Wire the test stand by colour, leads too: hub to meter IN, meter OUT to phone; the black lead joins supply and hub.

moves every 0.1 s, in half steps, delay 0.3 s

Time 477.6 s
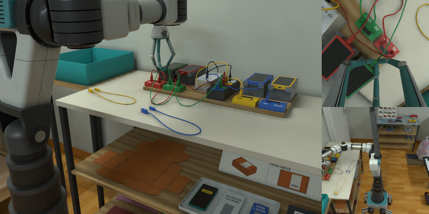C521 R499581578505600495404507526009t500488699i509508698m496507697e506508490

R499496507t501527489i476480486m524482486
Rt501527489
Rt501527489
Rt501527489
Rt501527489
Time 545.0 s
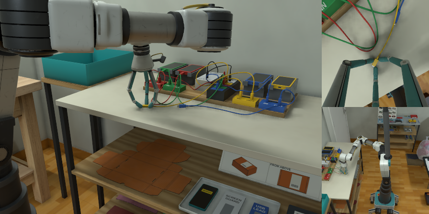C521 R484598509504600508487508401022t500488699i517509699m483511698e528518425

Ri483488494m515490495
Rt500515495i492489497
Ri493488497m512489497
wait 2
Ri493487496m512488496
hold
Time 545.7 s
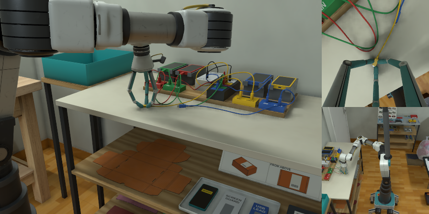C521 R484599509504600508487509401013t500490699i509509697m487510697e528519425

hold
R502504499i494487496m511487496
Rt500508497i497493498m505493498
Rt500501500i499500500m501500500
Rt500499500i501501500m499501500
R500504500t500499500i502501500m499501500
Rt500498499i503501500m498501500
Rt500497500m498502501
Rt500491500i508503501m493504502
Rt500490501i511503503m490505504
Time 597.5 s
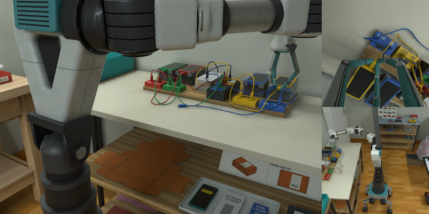C521 R609581508503600505414500551005t500487698i507503700m500507696e579508416

hold
R495494498i474485486m515485491
R493494495
hold
Rt500514496i482490492m508490496
Rt500515495i481489491m509489495
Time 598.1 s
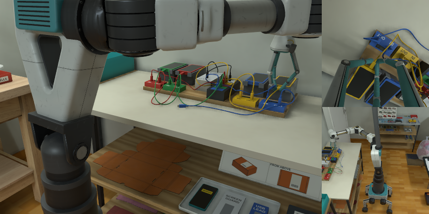C521 R609581507503600505414500551005t500487698i506503699m499506696e579508415

Rt500517494i478488489m512488493
Rt500515495i482490491m509490495
hold
hold
R497496499
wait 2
Rt500514495
Rt500510497i489493494m504493497
Rt500502499i501500498m495498501
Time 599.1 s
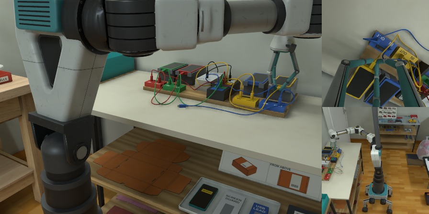C521 R608581507503600505414500551005t500486699i505503699m497506697e579508414

Rt500497501i509505500m488502503
Rt500496501i511506501m487502503
Ri511506501m489502502
Ri505503501
Ri503501500
Ri501500500m496502501
R496498497m495502501
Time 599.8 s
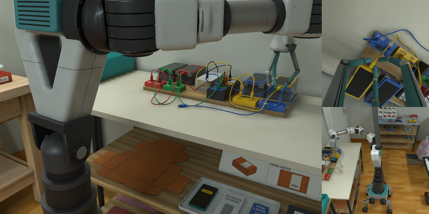C521 R608581507503600505414500551023t500482700i517510700m486508699e579508414

hold
R495498496
R494498497m495502501
Ri500500501
R495494498m497503501
R496482497
R495468496t500497500i502502500m496505501
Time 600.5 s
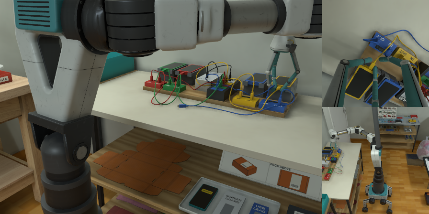C521 R608581506503600506414500551025t500482700i517510699m483508699e580508413

R493452495t500492500i508505499m491508500
R494438492i509505499m494505500
R494418492i508504499m499501499e497466499
R493404490i501501500m502498500e496458502
R491406491i498499501
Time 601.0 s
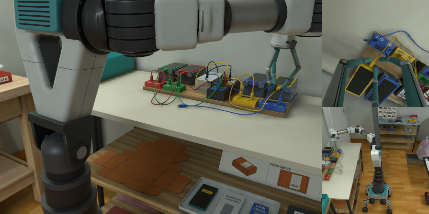C521 R607576506504600506414500551038t500476700i521512699m476515700e580506412

R492424493m501499500
R495454496i499499500
hold
R496492497
hold
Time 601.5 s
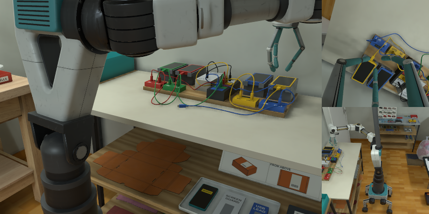C521 R606559504504600506414500551041t500474700i523514700m477514700e579499412

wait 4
R496498500
hold
hold
R466500500498478501500t500506500i495497500m505497500
R434504499497456499500t500511500i490494500m510494500
R399508501496434497500t500504499i495497499m505497499
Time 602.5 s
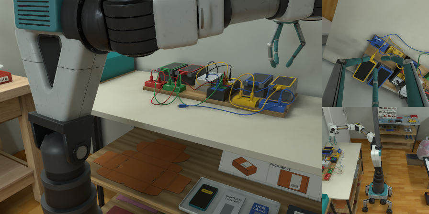C521 R606557504503600505414500551040t500474700i523513699m477513700e579498412

R381510501496422497500t500511497i487492496m514492496e503506492
R372510501496414497500t500502500i498499500m502499500e501502497
R368510501495410498500t500506499i493496498m507496498e498502505
R367510500495410498500t500497501i503502502m496502502e497506515
R365512501496410500500t500498501e495506521
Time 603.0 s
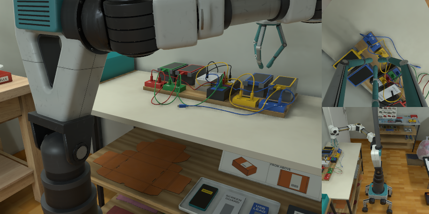C521 R586559505503600504400503506011t500487698i510506697m491505698e580499411

R368512501496412500500i504502502e493508526
R368512501496412500500e490504532
R369512501496412500500e488508538
R369514501496410502500e486506541
R371516500496410502500e485512544
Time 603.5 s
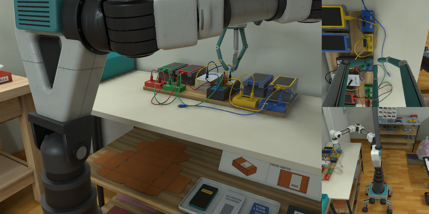C521 R557562506502600502419503441018t500485700i513507699m487507699e578499416

R377518501498412501500e480508549
R386522501498418501500
R401526500498424501500
R428536500499440503500
R454540499499456503500
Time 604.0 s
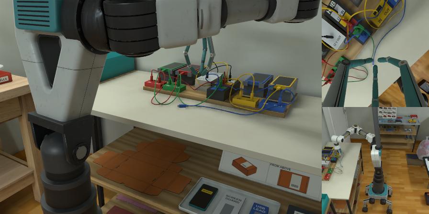C521 R532566507501600501468501405018t500485700i513507699m487507699e575500424

R477528499498476501500
hold
R496502500500498500500
hold
hold
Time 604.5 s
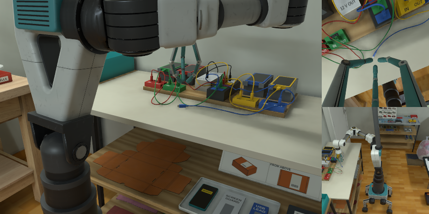C521 R520573507500600500506500400018t500485700i513507699m487507699e572504432

hold
hold
R490528494500498500500
R482560491
R478576489500496500500
R478568489e502532499
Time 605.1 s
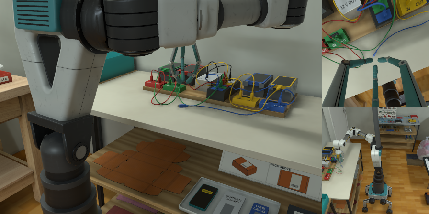C521 R520574507500600500506500400018t500485700i513507699m487507699e572505432

R485542492502498499500
hold
hold
hold
hold
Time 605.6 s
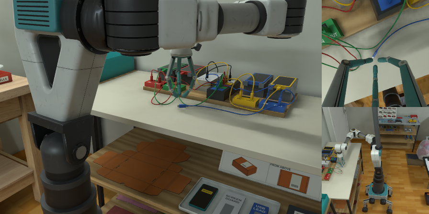C521 R516587505500600500508500400018t500485700i513507699m487507699e572511432

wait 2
R510516493519500501500
R519534485535500502500
R524546481539500505500
R517544484531500504500
R507536492519500501500
R499526498
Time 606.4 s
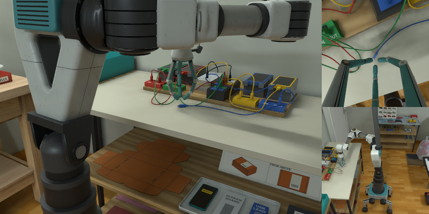C521 R519591505499599512507512401018t500485700i513507699m487507699e577516422

R497512504507500501500
R496506505507500501500
R496506509500500500500
R496504513490500498500
R494504519483500498500t500501500
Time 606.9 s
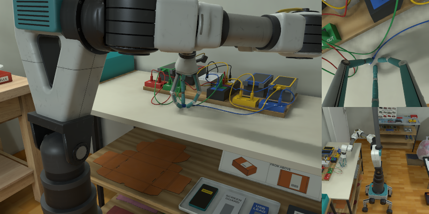C521 R520597505498597525507525404018t500484700i513507699m487507699e579521415

R495506521478500498500
R496506518474500498500t500502500
R497502515471500497500
R497504515473500496500
R495504512478500498500
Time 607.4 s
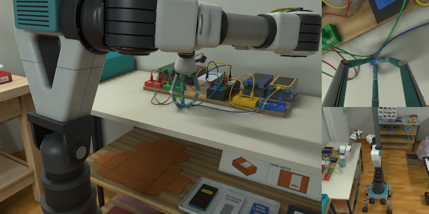C521 R520598507499598519507519402018t500484700i513507699m487507699e577520421

R495506507495500496500
R496508500511500494500t500504500i499498501m501498501
R495508496513500495500t500506500i497497501m503497501
Ri497496500
Rt500504499i497497499m502497500
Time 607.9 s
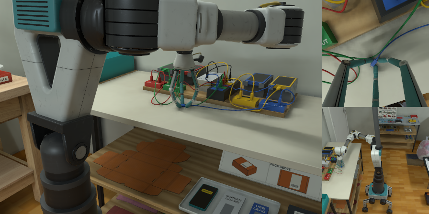C521 R520598509500600503508503400018t500485700i513509699m487509699e572518432

Rt500509496i490493496m509493496
Rt500514494i483489493m515489493
Rt500516493i481488492m517488493
Ri484488494m514489495
Ri486488494m512489495
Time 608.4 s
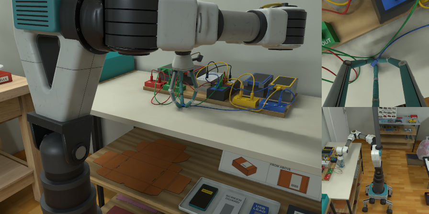C521 R520598509502600508508508401013t500488700i511508699m490508698e573518430

hold
hold
R500470500500510500500
R507430501498522501500t500515495i487488495m510489496e507460492
R525388505499544503500t500513496i488491496m510491496e508438489
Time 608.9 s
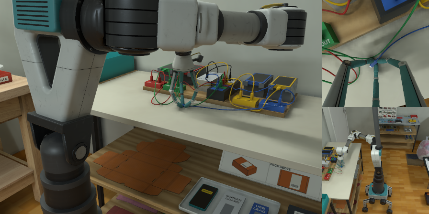C521 R520598509503600509508508401010t500488699i509508698m493507698e573518430

R540368504500564504500t500510497i491493497m507493497
R557372506498580505500t500511497i491492496
R570384509497586504500
R582408509497588504500
R596430511497590504500e508466476
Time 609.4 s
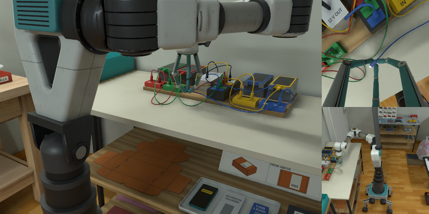C521 R525580510503600508479508403011t500488699i509508699m492507698e574510429

R610458512499590503500e509480475
R622476513498590501500e509490477
R627492515498588501500e506500486
R630498516500588500500e504504491
R627508515499588498500e501506497
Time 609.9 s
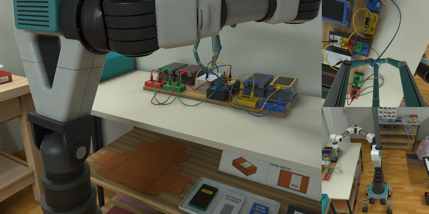C521 R549564512503600503418505443011t500488700i509508699m492507698e576501423

R622520513499588498500e499510503
R606540512501582497500e498518510
R584556510501574497500e498526510
R552566504500556496500
R526562502501538497500
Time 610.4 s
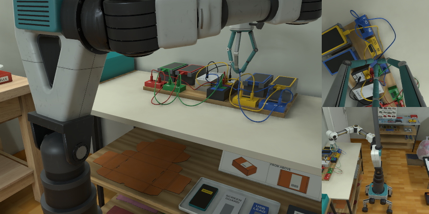C521 R575566514504600500400504501011t500488700i509508699m492507698e576501422

R504540500
R499518498
hold
hold
hold
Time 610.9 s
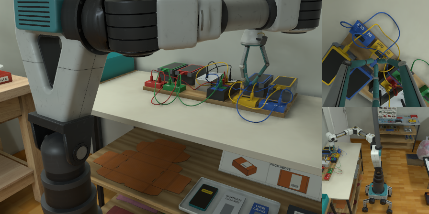C521 R585578515505600499406505534010t500488700i509508699m492507698e576506423

hold
hold
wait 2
R503504510491498505500t500513496i489491495m510491496
R508508520482496509500t500514495i487490494m511491495
R512510528481496510500
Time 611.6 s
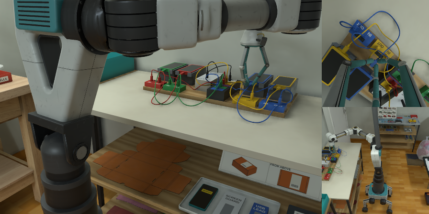C521 R585579515505600499406505534010t500488700i509508699m492507698e576507423

R511506526486496507500m512490495
R506500515
hold
R498498501499500498500
hold
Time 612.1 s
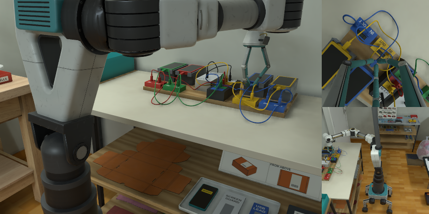C521 R587580519498599489405502531010t500488699i509508699m493507698e570508436

hold
R497496499500500500500
hold
hold
hold
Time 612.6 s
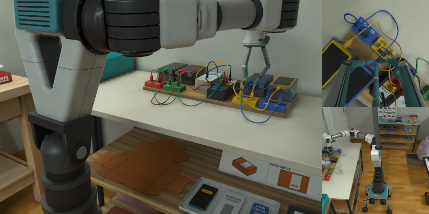C521 R587580519499599488405503531010t500488699i509508699m493507698e570508437

R497498499504500498500
R498498496507500496500
R499496498509498495500
R498496501509498495500
hold
R498498501504500498500
hold
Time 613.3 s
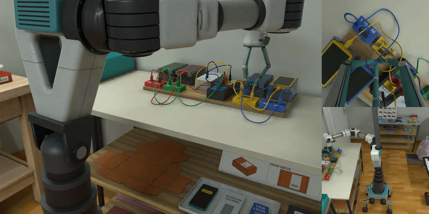C521 R587580519501600493405503531010t500488699i509508699m493507698e572508433

hold
hold
hold
hold
hold
R498496501
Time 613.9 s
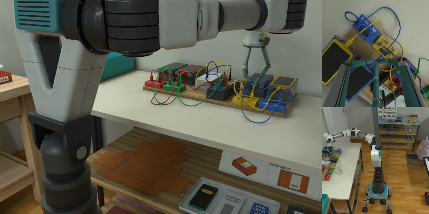C521 R588580520502600494405504531010t500488699i509508699m493507698e572508432

R499496503
R499496503
R499496503
R499498503
hold
Rt500515495i486489494m512490494
R498496501t500517494i483488492m514488493
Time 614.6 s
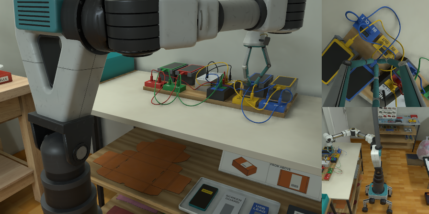C521 R588580520502600494405504531010t500488699i509508699m493507698e572508433

Rt500519493i481486491m516487492
Ri480486490m517486491
hold
hold
R499496503500502500500t500520492i479485490m518486491
R500496504
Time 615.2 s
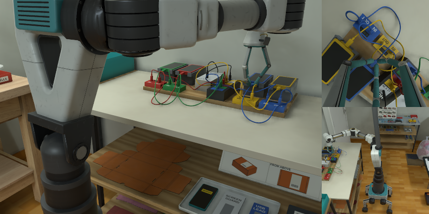C521 R588580520502600494405504531009t500489699i509508698m494507698e572508433

R499498507500504500500
R499498507502504499500t500520492
hold
hold
hold
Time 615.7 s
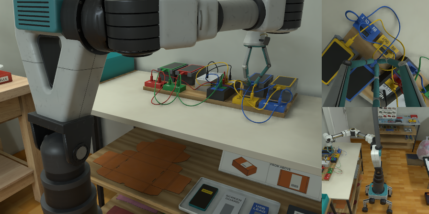C521 R588581521501600493405503532009t500489699i509508699m495508698e571508434

R500496504500502500500t500521492i477484489m518484490
R501496506500504500500
R500496509
R499496507502504499500
hold
R500496504
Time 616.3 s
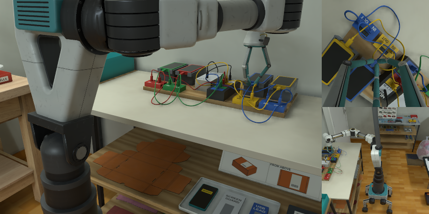C521 R588581521501600493406503534009t500489699i509508699m495508698e571508435

hold
hold
hold
hold
hold
